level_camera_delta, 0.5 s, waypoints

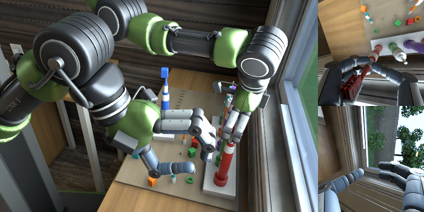R 68 282 242, 88 42 -20, 42 -90 -5, 29, tips 0 -24 129, 12 23 131, -12 23 131. L 185 422 437, -18 97 -19, 49 25 83, 0, tips 0 8 128, 12 -11 131, -12 -5 129. Base. Camera 623, 1 60 80, 100 -1 0

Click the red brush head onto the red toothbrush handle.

R500500500500500500501t500500500i500500500m500500500 L499525501500500501501t500491494i500510495m500504497 B500500500
